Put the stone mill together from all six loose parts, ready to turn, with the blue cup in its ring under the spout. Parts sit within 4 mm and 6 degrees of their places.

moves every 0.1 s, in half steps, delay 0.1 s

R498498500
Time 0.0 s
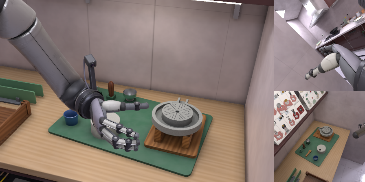C532 R505593370598495479479504402081t513490603i518589604m503590605r489590602e438535375

Rm500499500
Ri498500500m500484499r500491501
Ri496500500m500463488r500464495
Ri496500500m501453468r502447473
Ri497500500m502465463r502457456
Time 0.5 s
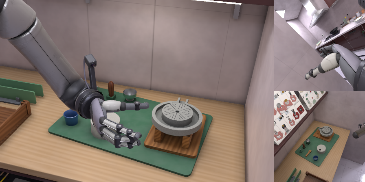C532 R505593370598495479479504402073t513490603i515589604m503561599r489564601e438535375

Rm501485474r502481464
Rm501496489r501497482
Rm500499495r500499494
Rm500500496r500500495
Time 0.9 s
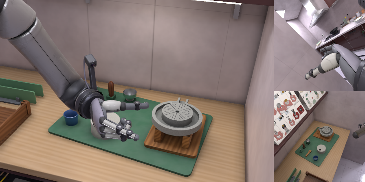C532 R505593370598496479479504402061t513489603i513589604m505536566r492533560e438535375

B503500499
Rr500501498 B511498498
B522496496
B532494493
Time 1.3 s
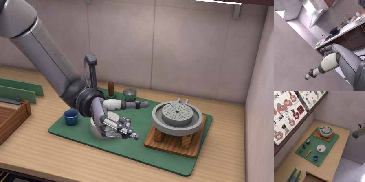C532 R505592371598495479479505402061t513489603i513589604m505537563r491534555e439535377

B542493491
B550491489
B557490488
B561489487
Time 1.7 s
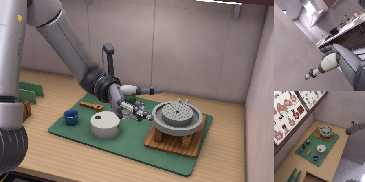C532 R514593387597495476476504403061t513489603i513589604m505537563r492534555e446535392

B564489487
B565489486
B565489486
B562489487
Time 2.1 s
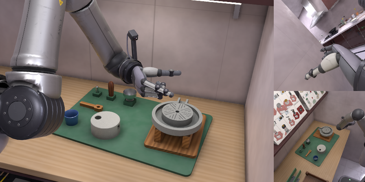C532 R526593410596495472472504404061t513489603i513589604m505537563r492534555e459535416

B558490488
B551491489
B543493491
B534494493
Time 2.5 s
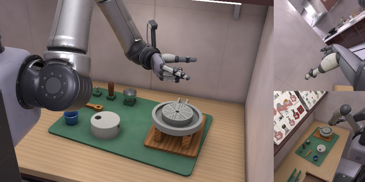C532 R537593427595496469469504405061t513489603i513589604m505537563r492534555e471535438

B524496495
B513498497
hold
hold
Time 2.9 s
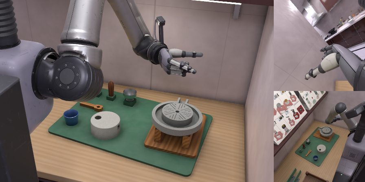C532 R542593435594496467467504406061t513489603i513589604m505537563r492534555e476535447

hold
hold
hold
R495502507500498502500t500507501i500493501
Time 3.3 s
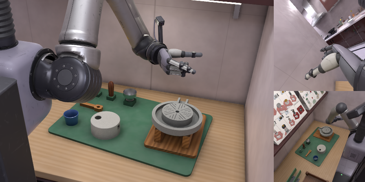C532 R542593434594495467467504406061t513489603i513589604m505537563r492534555e476535447

R489504508502494502500t500512501i500489501
R484508512501492504500t500513501i500486501
R481510517501490504500t500512500i500487500
R473520532502482510500t500512500i500487500
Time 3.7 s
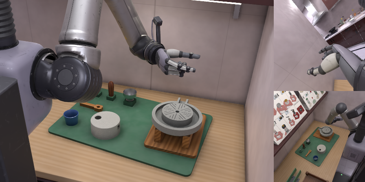C532 R540594436595497470470504405042t513502605i513575605m505537563r492534555e476535447

R462530549504474515500t500513500i500488500
R450540561503466519500t500506500i500496500m500500499
R443544568503462523500t501517497i501484497m500500498r500500498
R440548574500458524500t500502500i500498500m501500500r501500500
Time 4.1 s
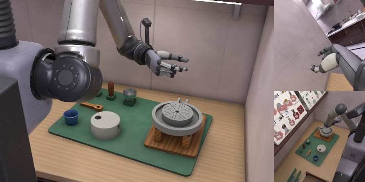C532 R534600445599506485485504401023t513514605i513563605m505537562r492534555e472535447

R440550576498458524500t500502500i500497500m500500501r500500501e502502502
R440552576498458524500t499496501i499505501m500500501r500500501e511506506
R442550576498458524500
R442550576496458524500
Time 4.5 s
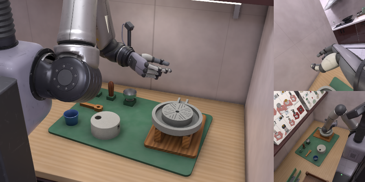C532 R526608457598518506506503400017t513518604i513559605m505537562r492534556e471536448

R442550576494458523500
R440550576492458523500i500501500
R442550576490458523500
R442550576488458523500
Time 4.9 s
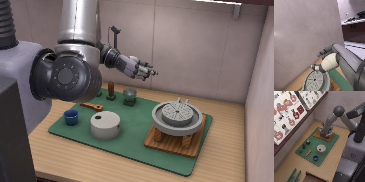C532 R516617471590532529529503404019t512517605i513561605m505537562r492534556e469538451

R444550576488458523500
R444552576488456523500e509524524
R443552578487456520500e522528526
R443552578485458520500
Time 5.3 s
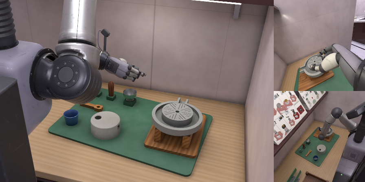C532 R505627486574547549554502416019t512517605i513562605m505537562r492534556e468542455

R445550579483458518500
R445550579483458518500
R443550578483456516500
R443550580481458515500
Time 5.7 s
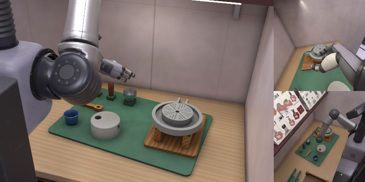C532 R496637500555559559573501431020t512517605i513562605m505537562r492534556e471547459

R443550580480458513500
R443550580480458513500
R443552580478456511500
R445552581478456511500
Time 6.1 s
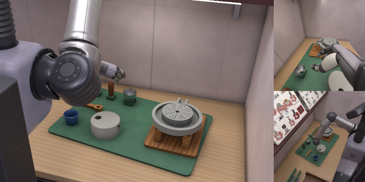C532 R486646514535570562587501451020t512517605i513562605m505537562r492534556e470554464

R445552583478456509500e514558528
R445550583479458507500e514562526
R445550583477458507500
R445552583477458505500
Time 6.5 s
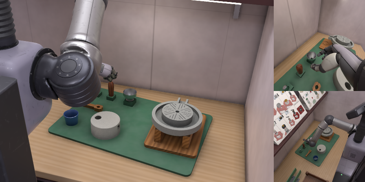C532 R476655528516579559596500474020t512517605i513562605m505537562r492534556e471563468

R443552582475458502500
R443552582476458500500
R445550579478460501500e487592516
R458548560484468500500e490588513
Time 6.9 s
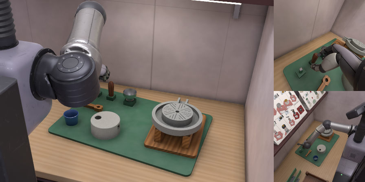C532 R466664543501588548600500498019t512517605i513562605m505537562r492534556e469576472

R474546540490478500500
R487532520
hold
hold
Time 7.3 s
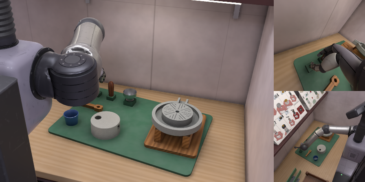C532 R462672549496591542600500510019t512517605i513562605m505537562r492534556e468589474

hold
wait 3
R498496498
hold
hold
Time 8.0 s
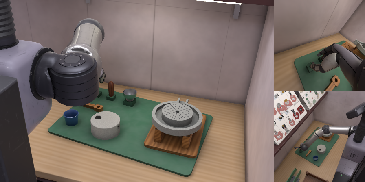C532 R461672550495590542599500510019t512517605i513562605m505537562r492534556e467589474

hold
R500512498
R502526500498500498500
R502538500
R500540500
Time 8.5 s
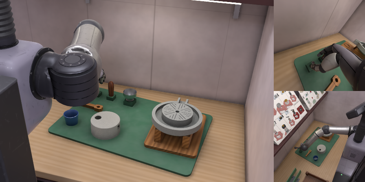C532 R462674549496591542599500510019t512517605i513562605m505537562r492534556e467591474

R500536500
R500530498
R500520498
hold
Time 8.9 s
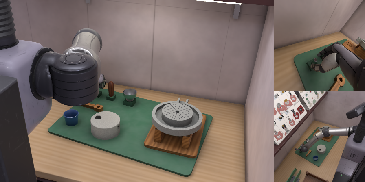C532 R462680550496591542599499510019t512517605i513562605m505537562r492534556e465598473

hold
hold
Rt500505500i500496500
hold
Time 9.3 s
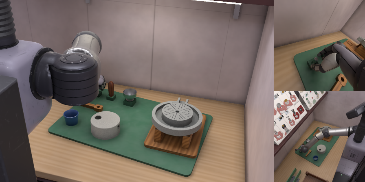C532 R462681550496591542599499510019t512517605i513562605m505537562r492534556e465599473

Rt500505500i500496500
Rt500505500i500495500
Rt500504500
Rt500504500i500495500
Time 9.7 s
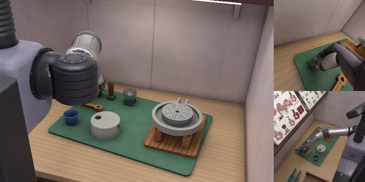C532 R462681550496591542599499510010t513524605i513556605m505537562r492534556e465599473

Rt500504500i500495500
Rt500504500i500495500
Rt500505500i501495500
Rt500505500i501495500
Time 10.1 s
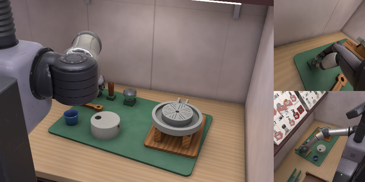C532 R462681550496591542599499510003t513528605i513551606m505537562r492534556e465599473

Rt500502499i500497499
Rt501505498i501494498m500500498r500500498
R498496500m500500497
R498480500t501508498i501493498r500500497
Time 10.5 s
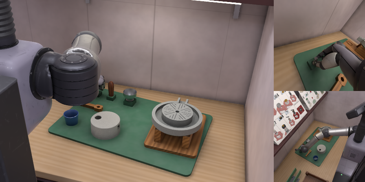C532 R462681550496591542599499510002t513529605i513549605m505537561r492534555e465599473

R498460500m500500497
R500436498500502500500r500500498
R501418496500506500500m500500497r500500498
R510400489500510500500
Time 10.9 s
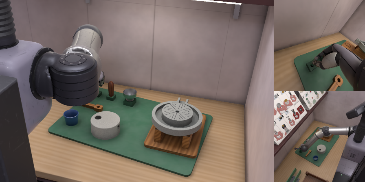C532 R462675550496591542600499510001t513529605i513549606m505537558r492534552e466594473

R519390479500514500500
R545404458500518500500m500500499r500501499
R567426435500518500500
R585452420500518500500
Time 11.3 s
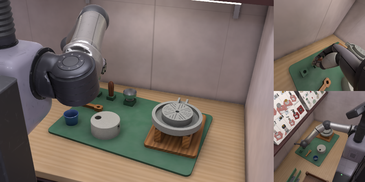C532 R466658546500591542600499501001t513529605i513549606m505537556r492535550e471579473

R595470411500518500500
R599482410498518500500
R601488408498518500500
R599490408498518500500e563450459
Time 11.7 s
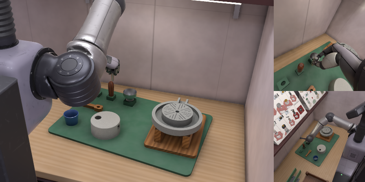C532 R482653531504591542600500491001t513529605i513549606m505537556r492535550e483565468

R599490408500518500500e559454457
R599490408500516500500
R599490410498516500500
R599490410498516500500
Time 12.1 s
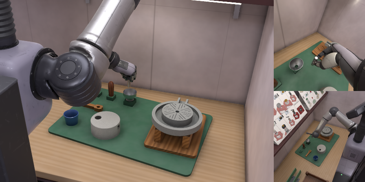C532 R499651516508591542598500482001t513529605i513549606m505537556r492535550e494557460

R599490410498518500500
R597490410500518500500
R597490410500516500500
R597490410500516500500
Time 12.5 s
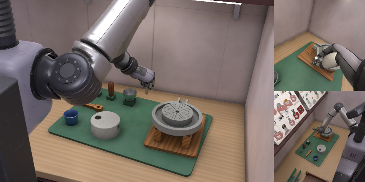C532 R514650503511591541596500473001t513529605i513549606m505537556r492535550e504552450

R597490410498516500500
R593490411498516500500
R587492418498516500500
R567504435500512498500
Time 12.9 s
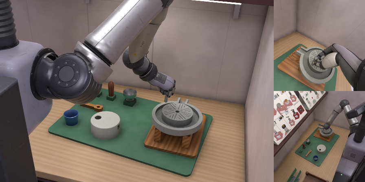C532 R533648485515591539593500464001t513529605i513549606m505537556r492535550e513548438

R545514458500508498500
R521516479
hold
hold
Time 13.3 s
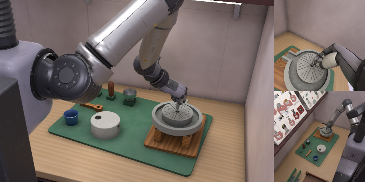C532 R541650478517591538591500460001t513529605i513549606m505537556r492535550e518548432

hold
hold
R498498500501502496500
R496502499501502492500
R494506499502500490500
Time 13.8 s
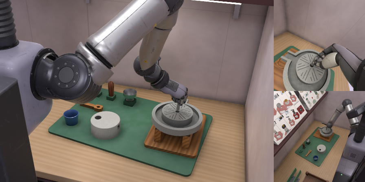C532 R541651478519590538591499459001t513529605i513549606m505537556r492535550e518549432

R494510499501500492500
R494512497501500494500
R496514497
R496514499
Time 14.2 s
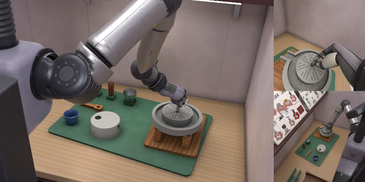C532 R541653478522589539591495459001t513529605i513549606m505537556r492535550e517550435

R498512500
R498512500
R498512500
R498514500
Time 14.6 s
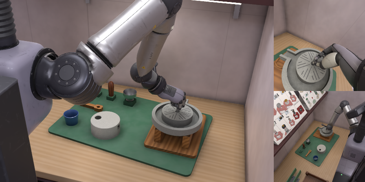C532 R540655478523589539591495459001t513529605i513549606m505537556r492535550e518552437

R498514500
R498512500
R498512500
R498514498
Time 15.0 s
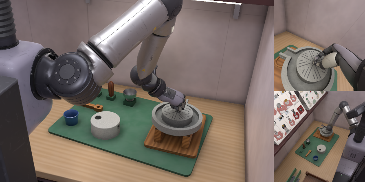C532 R540658478523589539591495459001t513529605i513549606m505537556r492535550e518554439

R498512500
hold
hold
R498498500t501506498i501494498
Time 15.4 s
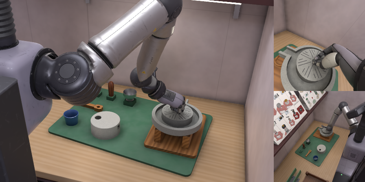C532 R540659478523589539591495459001t513530605i513549606m505537556r492535550e518556440

hold
hold
hold
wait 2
Rt500504499i500496499
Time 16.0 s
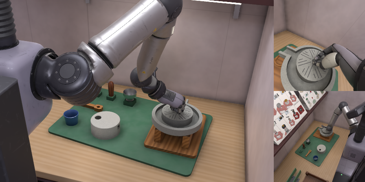C532 R540659478523589539591495459001t513529604i513549605m505537556r492535550e518556440

Rt500501500i500499500
Rt500499500i500501500
Rt500497500i500502500
Rt500496500i500503500
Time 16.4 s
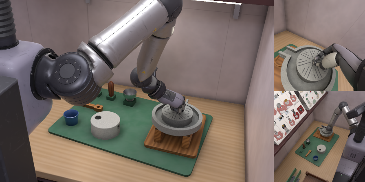C532 R540659478523589539591495459003t513528605i513550606m505537556r492535550e518556440

Rt500494500i499505500m500500501r500500501
Rt500489500i500509500m500500502r500499503
Rt500489500r500499504
Rt500491499m500500502r500499504
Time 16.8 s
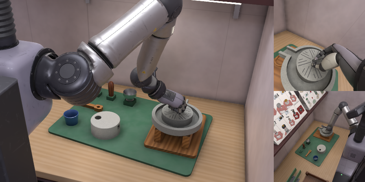C532 R540659478523589539591495459014t513521605i513557606m505537557r492534552e518556440

Rt499494499m500500502
Rt499497500m500500504
Rt499501500
R494494499t500503501
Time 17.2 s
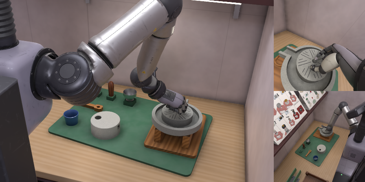C532 R540659478523589539591495459022t513514604i513560606m505537561r492534555e518556440

R486480500498500500500t500504501
R469470503494500501500t500503500
R434482510487500506500
R399502515480500511500
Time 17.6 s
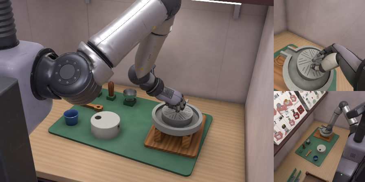C532 R538656478522590537591494459018t513518605i513560606m505537562r492534555e517554439

R378520518476500514500
R370526518476500514500
R366528518476500514500
R364528516473500516500
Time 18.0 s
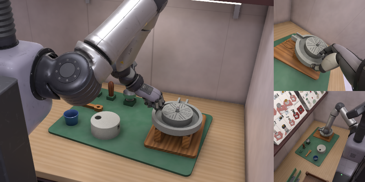C532 R518659481515596525591496459018t513518604i513561606m505537562r492534555e510554448

R364528518473500516500
R366528518473498516500
R370528518476498514500
R380530516477498515500
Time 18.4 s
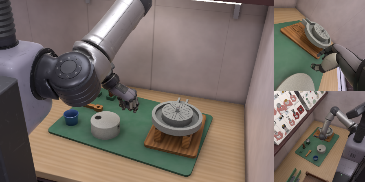C532 R495665484507599510592498460018t513518604i513561606m505537562r492534555e501560458

R409534510482500511500
R443534505
R471522502495500503500
R488510500
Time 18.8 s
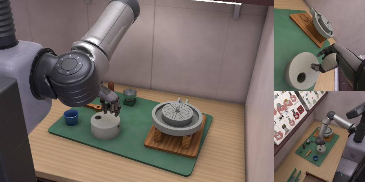C532 R481670486501600500592499461018t513518604i513561606m505537562r492534555e494568465

hold
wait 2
Rt500499501i500502500m500500502
Rt500491502i500510501m499499512r500499507
Rt500481501i501519501m498512531r499501525
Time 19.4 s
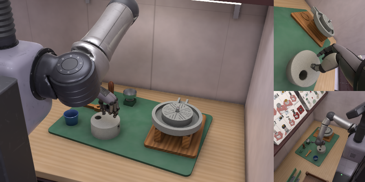C532 R480671486501600500592500461019t513518604i513561606m505537562r492534555e493569466

Rt500476498i503523498m498540539r498525544
Rt500480497i503517497m499551528r498549539
Ri504509498m500535512r499548520
Rm500519501r500530503
